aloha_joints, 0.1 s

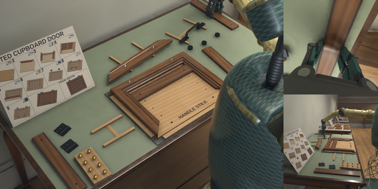R joints 100 20 -33 40 33 -65 139, 901 -696 12, 0 0 -100, 0 -100 0, 56. Torso joints 606. Base. Camera -433 893 1361, 56 -44 -70, -62 -79 1
[1.743, 0.347, -0.582, 0.696, 0.572, -1.135, 2.429, 0.50, 0.606, 0.000, 0.000, 0.000]

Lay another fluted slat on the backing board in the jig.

[1.748, 0.345, -0.583, 0.701, 0.571, -1.135, 2.428, 0.40, 0.606, 0.000, 0.000, 0.000]
